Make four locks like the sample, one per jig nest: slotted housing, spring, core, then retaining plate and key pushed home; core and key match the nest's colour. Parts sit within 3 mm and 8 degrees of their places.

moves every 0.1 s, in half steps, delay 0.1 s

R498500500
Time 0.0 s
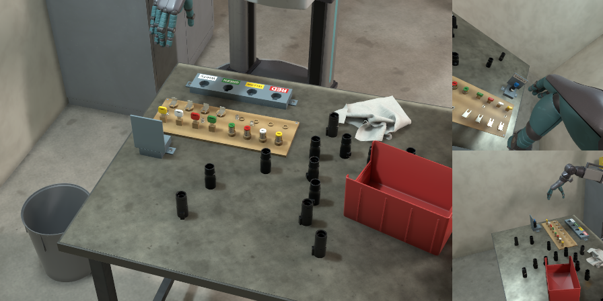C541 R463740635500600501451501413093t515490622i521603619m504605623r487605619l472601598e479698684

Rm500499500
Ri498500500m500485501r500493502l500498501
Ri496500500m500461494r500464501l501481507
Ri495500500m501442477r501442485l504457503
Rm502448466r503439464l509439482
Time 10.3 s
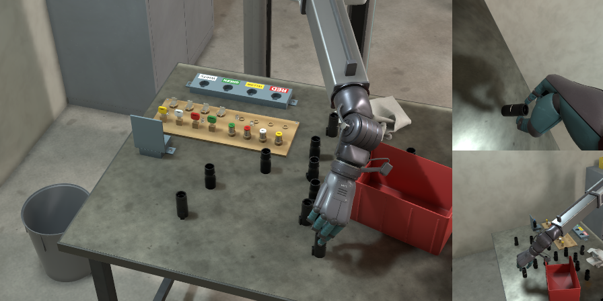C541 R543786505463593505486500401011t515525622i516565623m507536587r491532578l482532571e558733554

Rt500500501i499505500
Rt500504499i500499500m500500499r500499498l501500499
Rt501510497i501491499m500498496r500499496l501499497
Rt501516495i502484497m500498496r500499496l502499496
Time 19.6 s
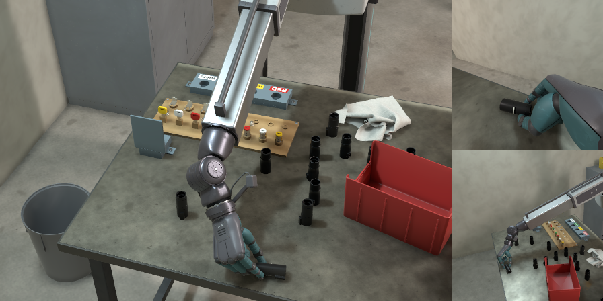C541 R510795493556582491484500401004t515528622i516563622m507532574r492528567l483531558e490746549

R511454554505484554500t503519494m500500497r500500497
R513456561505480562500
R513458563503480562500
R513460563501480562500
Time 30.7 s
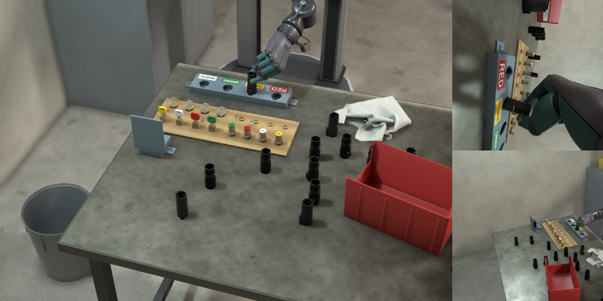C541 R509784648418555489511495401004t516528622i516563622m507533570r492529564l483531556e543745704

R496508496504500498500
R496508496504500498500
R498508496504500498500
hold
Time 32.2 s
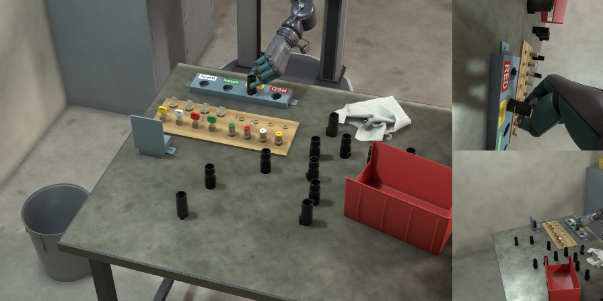C541 R509786648418557490510498401011t515524622i516568623m507533571r493528566l483531557e542745702

Rt500496500m499501506l499501509
Rt500499500m499500506r499501505l500501505
Rm500501505r500501503l500501503
R498494498m500501505r500501503l500501502
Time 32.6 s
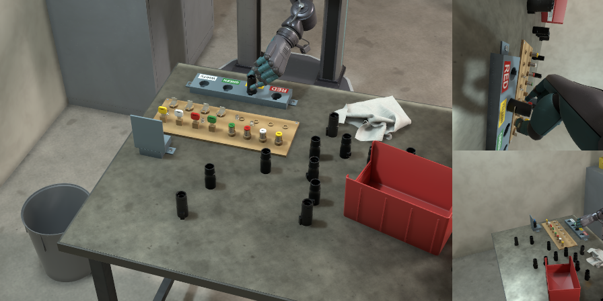C541 R509786648418557490510498401021t515519622i515576623m506533581r492530574l482531566e542745702

R496470500m500501503r500501503l500501502
R494448498m500501503l500501504
R489446483502502494500m500501502l500501504
R480458459501502486500
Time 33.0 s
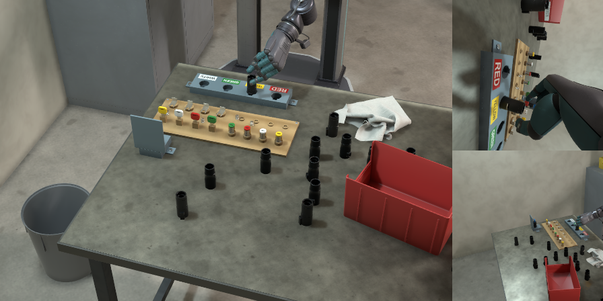C541 R509779647419557491510498401021t515519622i515576623m506535585r492531578l482532569e541737701

R466478432503502478500m500502501
R457492412503502472500
R453498402502504470500
R453500400500504468500
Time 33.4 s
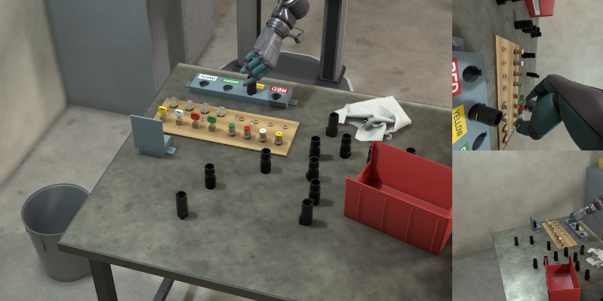C541 R502775632429571494508500400022t515519622i515576623m506536586r492531578l482532570e530730683

R453502402500502468500
R453500404500502468500
R453502406502502468500
R453502408502502470500
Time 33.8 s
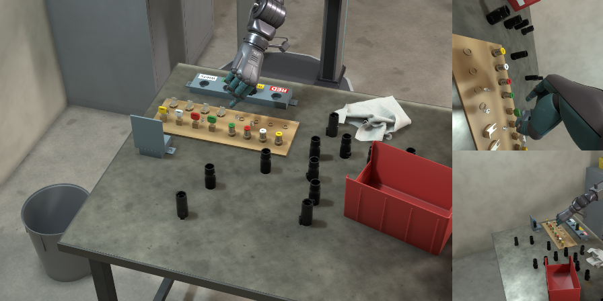C541 R493776611448585497505500400022t515519622i515576623m506537587r492531578l482532570e515726661

R462502426501502476500
R473500445499502482500
R485500473
hold
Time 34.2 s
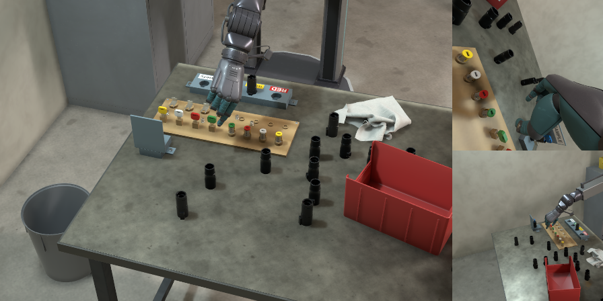C541 R487777596462592499504501400022t515519622i515576623m506537587r492531578l482532570e505724648

hold
hold
hold
R498500500500500498500
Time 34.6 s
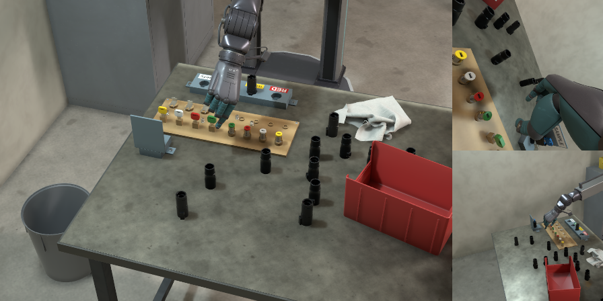C541 R487777596462592499504501400022t515519622i515576623m506537587r492531578l482532570e505725649

R500500500
R500500502
hold
hold
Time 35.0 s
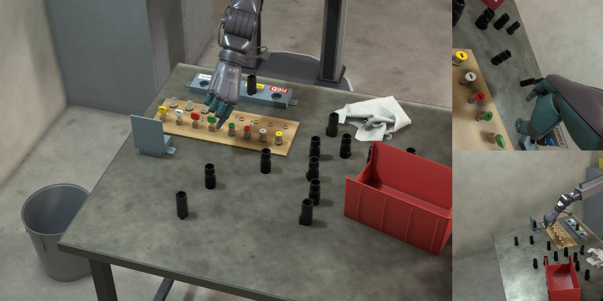C541 R487777596463593499504500400022t515519622i515576623m506537587r492531578l482532570e505725649

hold
B503500500
B511500500
B523499500
B534499501
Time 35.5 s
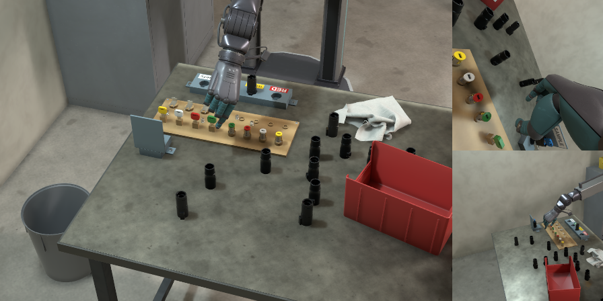C541 R487776594463593499504500400022t515519622i515576623m506537587r492531578l482532570e503725644

B543499501
B549499501
B555499501
B558499501
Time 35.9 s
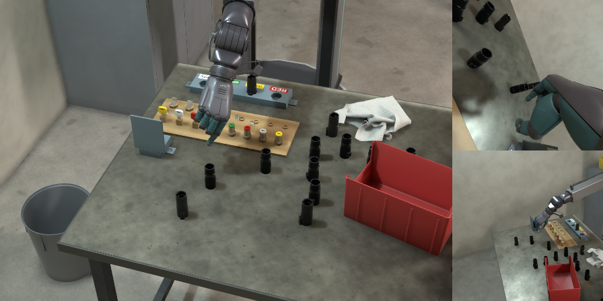C541 R480777575463593499504500400022t515519622i515576623m506537587r492531578l482532570e497725624

R498502498 B560499501
B559499500
B554498500
B547498501
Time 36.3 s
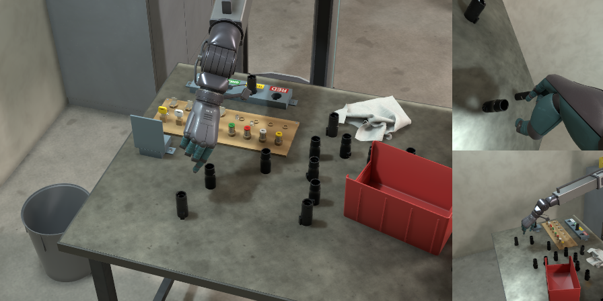C541 R472777551463593499504501400022t515519622i515576623m506537587r492531578l482532570e489725601

B539499501
B530500500
B519500500
hold
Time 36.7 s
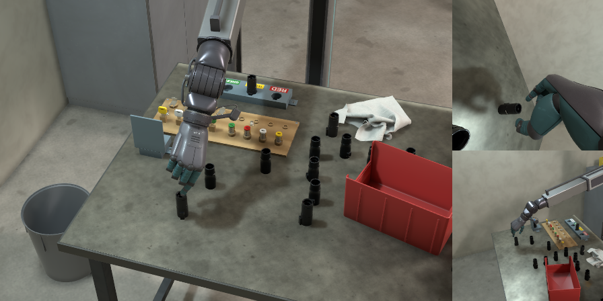C541 R468777536463593499504501400022t515519622i515576623m506537587r492531578l482532570e485725589

hold
R498498504
R498512504
R496522506
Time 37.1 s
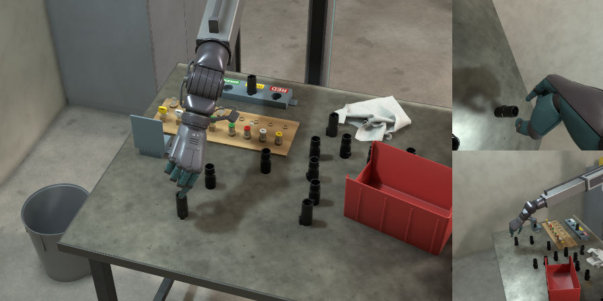C541 R467777536463593499504500400022t515519622i515576623m506537587r492531578l482532570e484726589

R496516506
hold
hold
hold
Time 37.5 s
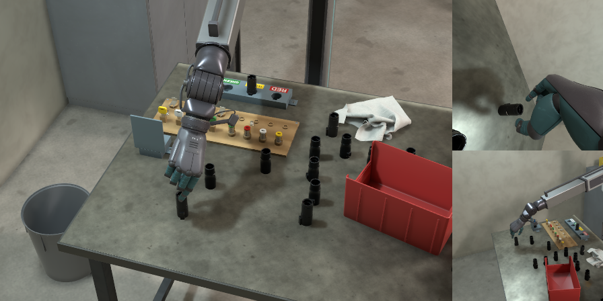C541 R467780537463593499504500400022t515519622i515576623m506537587r492531578l482532570e484727589

hold
hold
R498498500
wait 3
R498514498500502500500t500503500i500497500
R498528498t500505500i500496500
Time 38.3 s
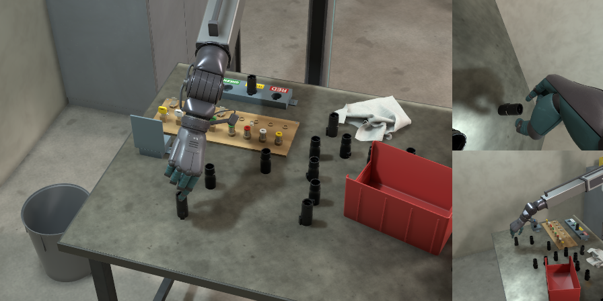C541 R467781537463593499504500400022t515519622i515575623m506537587r492531578l482532570e484728589

R498532498i500496500
R500530500t500504500i500496500
R500518500t500504500i500496500
Rt500504500i500496500
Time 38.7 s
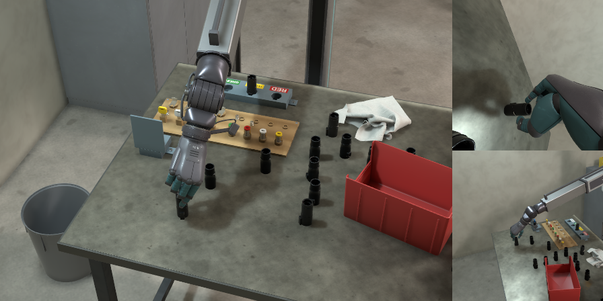C541 R467787537462593499503501400014t515525622i515570623m506537587r492531578l482532570e485733589

R498500500t500504500i500495500
Rt500504500i500495499
Rt500504500i501495499
Rt500501500i500499500
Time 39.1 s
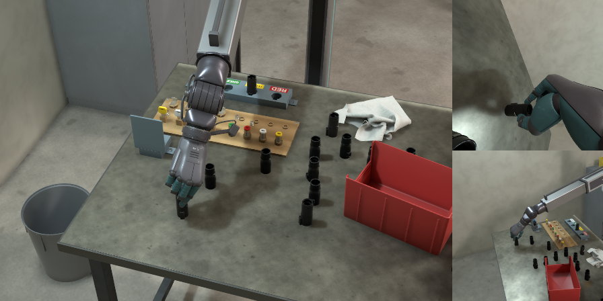C541 R467787537463593499503501400008t515528622i515566622m506537587r492531578l482532570e484733589

Rt501508497i501493499m500499498r500499498l500500499
Rt501514495i501486497m500498496r500499496l501499496
Rt502518493i503481495m500498496
Rt501516494m500498496r500499496l502499496
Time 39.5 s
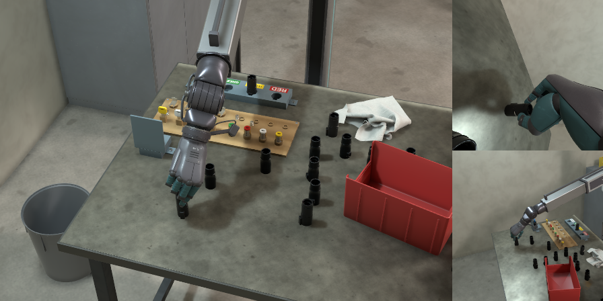C541 R467787537463593499503501400005t516530621i515565623m507535583r492531575l482531567e484733589

R500496502t501511497i502487497m500498496r500499496l502500496
R508476510498502502500t500506499i500493499m500499496r500499496
R519456519m500499496r500499496l501499496
R536442536500504500500m500499496r500499496l500499496
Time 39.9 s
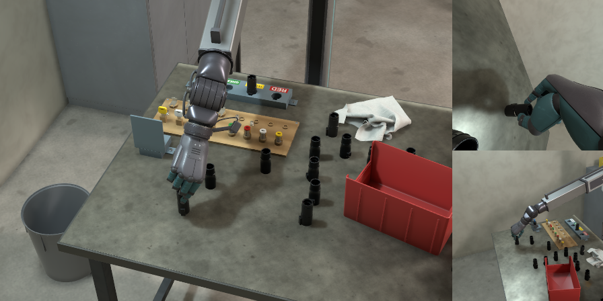C541 R469782539462592499503500400005t515529622i515565623m507533579r492529572l484531562e487729591

R551436549500508498500m500499496r500499496
R555434557500508500500t501509497m500499496r500499496l500500498
R557436557500508500500t501511496i501491498m500499496r500499496l500501498
R561452561500508500500t501513496i502489498m500500496r500500496
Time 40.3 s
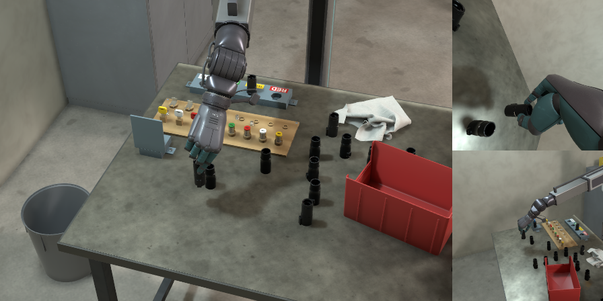C541 R481768550462593500497499400004t515529622i515565623m507532574r492528567l483530559e498717603

R567470567500510500500t501514496i502486497
R570490571500510500500t501514495i502484496m500500497
R574502572500510500500t501517494i502483496r500501497l501500500
R574508572502510500500
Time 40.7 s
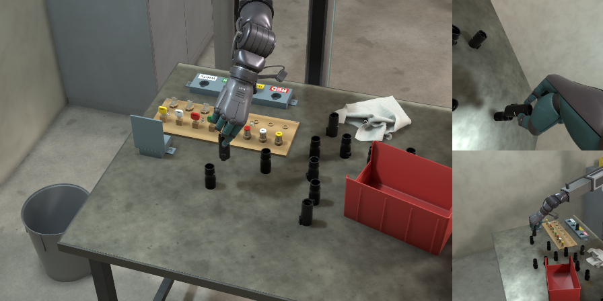C541 R496765565462592502490498401004t515529622i515564622m507532570r492529565l483531557e513714617

R574508572502512500500
R574510572500512500500
R574512572500510500500
R572512572500510498500
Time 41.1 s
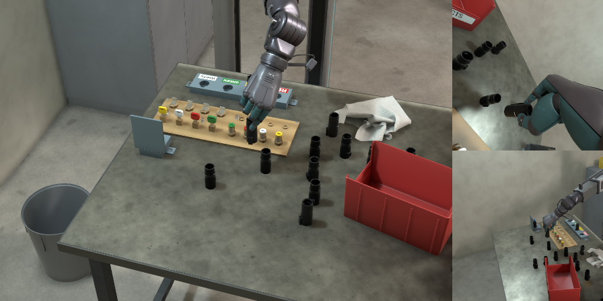C541 R512767581462592504482497402004t515529622i516563622m507532570r492529564l483531557e528716631

R572514572500510498500
R572516572502510500500
R574516570502510500500
R574516570502510500500
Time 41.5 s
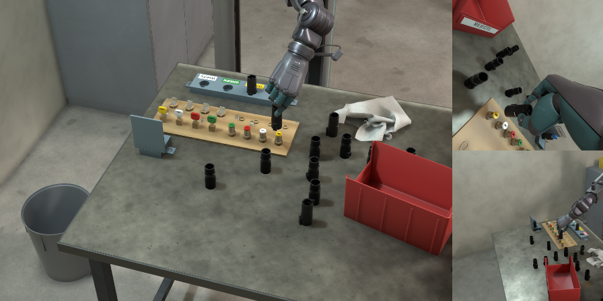C541 R528769597462592506475496403004t515529622i516563622m507532570r492529564l483531557e543718645

R570516571500510500500
R557514557500508498500
R542510542502506498500
R523506521
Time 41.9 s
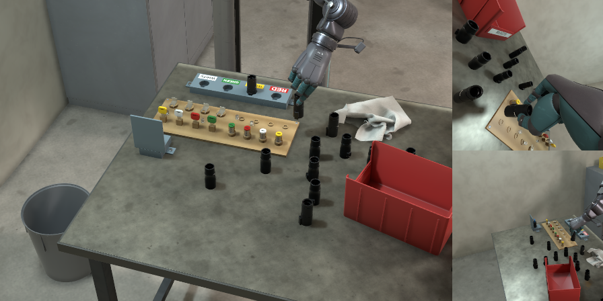C541 R540772610463592508469495405004t515529622i516563622m507532570r492529564l483531557e554720656

R506502506502502500500
Rt502515495i502488497
Rt501509497i501494499
Rt501508498i501496499
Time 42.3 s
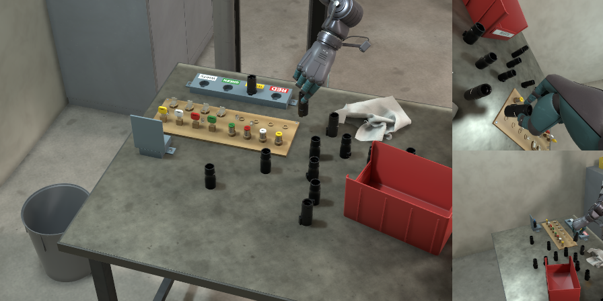C541 R541772611463592509468496405004t516528622i516563622m507532570r492529564l483531557e555720656

Rm500500501r499500499
Rl500500501
R498502498
hold
hold
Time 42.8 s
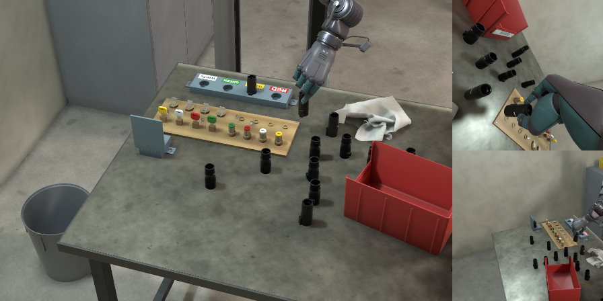C541 R541773611463592509468496405005t516528622i516564623m507532571r492529564l483531557e555721656

hold
B498497500
B490490500
B479480500
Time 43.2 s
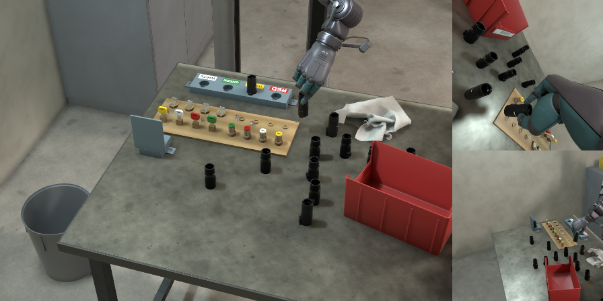C541 R540773612463592509468497405005t516529622i516564623m507532571r492529564l483531557e554720658

B470471500
B464465500
B462463500
B464465500
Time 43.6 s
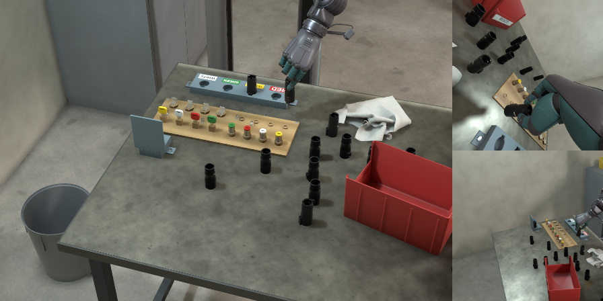C541 R531772631463592509468496405005t516529622i516564623m507532571r492529564l483531557e545720676

B470470500
B478479500
B489490500
hold
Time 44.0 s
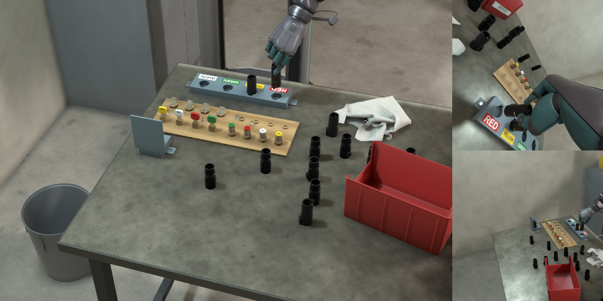C541 R525772643463592508468496405005t516529622i516564623m507532571r492529564l483531557e539721688

hold
hold
hold
hold
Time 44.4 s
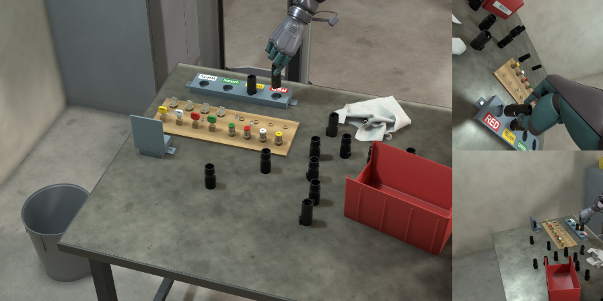C541 R525773643463592509468496405005t516529622i516564623m507532571r492529564l483531557e539721688

hold
R502516500500496502500
R506530500500492502500
R506534500500490502500
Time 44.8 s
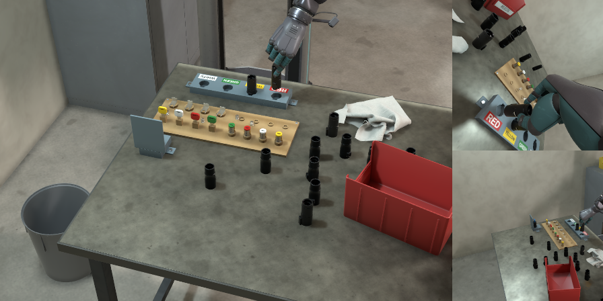C541 R526776643462592508471496404005t516529622i516564623m507532571r492529564l483531557e540723689

R504530500500492502500i500493499
R502518500500496502500i500494499
hold
R498500498
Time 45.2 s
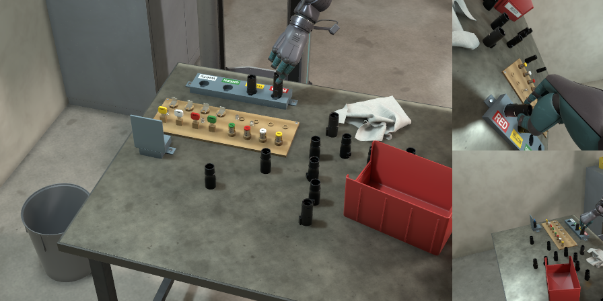C541 R527780643460591506475495403005t516528622i515564622m507532571r492529564l483531557e540727689

hold
hold
R494502498
R492504498
R492506496
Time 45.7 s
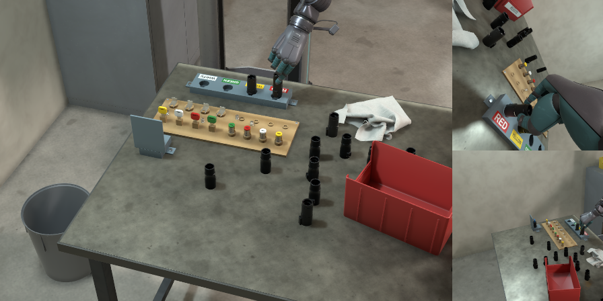C541 R527780643460591506475495403005t516528622i515564622m507532571r492529564l483531557e540727689

hold
R494504498
R494506498
R496508498
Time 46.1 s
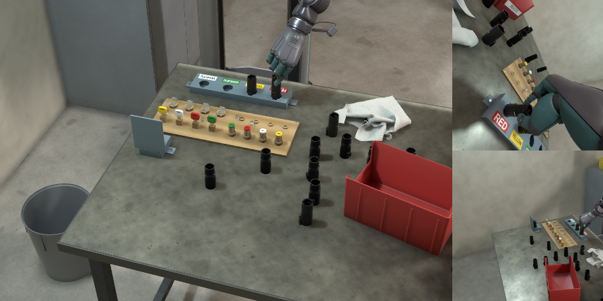C541 R526782643460591506475495403005t516528622i515564622m507532571r492529564l483531557e539728689

R498510500
R498510498
R498508496502498498500
R498506496504500498500
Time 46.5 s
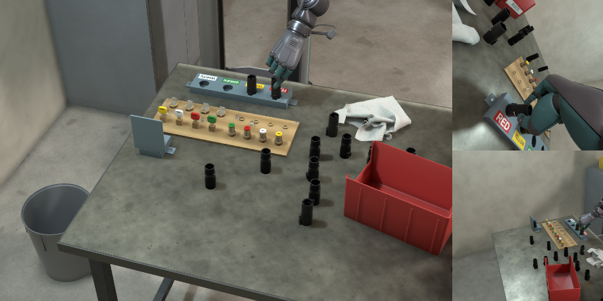C541 R526784642460592506475496403005t516528622i515564622m507532571r492529564l483531557e539730688

R498508496504500498500
R498508496504500498500
R496508496504500498500
hold
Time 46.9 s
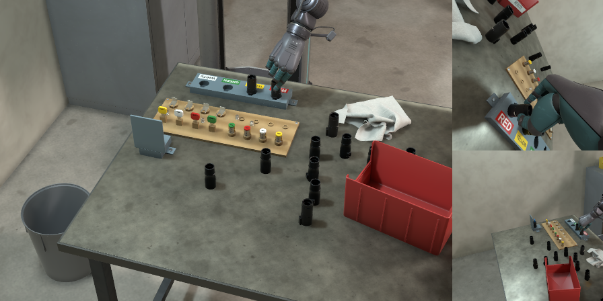C541 R526785642461592509475499403005t515529622i515564622m507532571r492529564l483531557e538730687

Rt501509498i501493499
Rt501511497i501491499
Rt502513496i502490498
R498500498t502515495i502488497m500500499
hold
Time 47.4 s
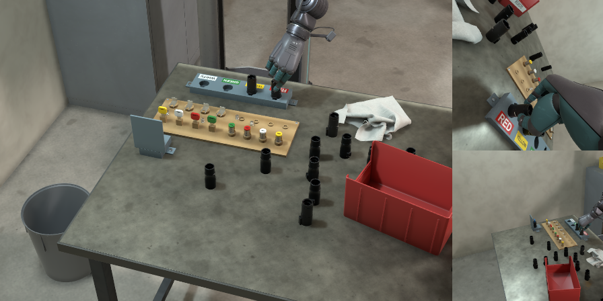C541 R526785642462592509475500403004t515529622i516564623m507532571r492529564l483531557e538730686

Rl501500500
Rt502514496
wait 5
R498502500500498500500t501507498i501494499r500500499
R498504500t500500499i500499500r500500501l500500501
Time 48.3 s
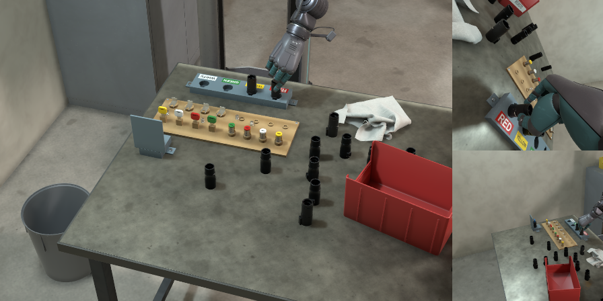C541 R526785642462592509475500403004t515529622i516564622m507532570r492529564l483531556e538730686

Rt500499500i500501500r499500500l500500501
R496502498500502500500r500500499l501500500
Rt500499500i500501500r500500499l500500499
Rt500499500
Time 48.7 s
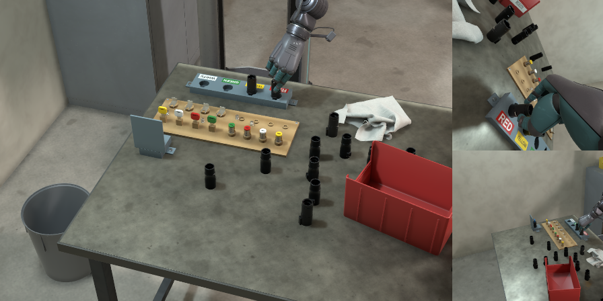C541 R525786642461592509475499403007t515527622i516566623m507532570r492529565l483531557e538731686

Rt500495500i500505500m500500501r500500501l500500501
Rt500492500i499509500m500500503r500501505l500499505
Rm500502511r500501506l500500509
Rm500501508l500501510
